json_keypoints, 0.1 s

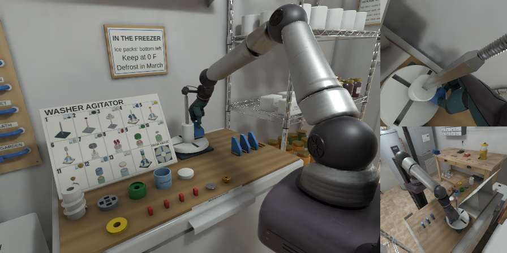R 650 -160 112, -17 3 -99, 96 -20 -17, 0, tips 15 37 124, 16 58 125, 7 45 63, -10 42 56, -22 42 51. Base. Camera -32 487 432, 71 -63 -33, -67 -74 -4
{"arm": {"points": [670.0, -163.1, 230.6, 640.0, -157.7, 114.1, 659.3, -161.7, 110.7], "thumb": [15.0, 36.9, 123.9], "index": [15.8, 58.3, 125.3], "middle": [6.5, 45.1, 63.0], "ring": [-10.4, 42.1, 56.2], "little": [-22.1, 42.3, 50.9]}, "base": [0.0, 0.0, 0.000]}

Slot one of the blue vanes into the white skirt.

{"arm": {"points": [666.1, -160.3, 229.2, 638.8, -154.8, 112.0, 658.2, -158.6, 109.0], "thumb": [17.0, 52.9, 118.2], "index": [18.6, 42.8, 119.6], "middle": [6.4, 44.5, 63.5], "ring": [-10.1, 41.9, 56.5], "little": [-21.7, 42.3, 50.7]}}
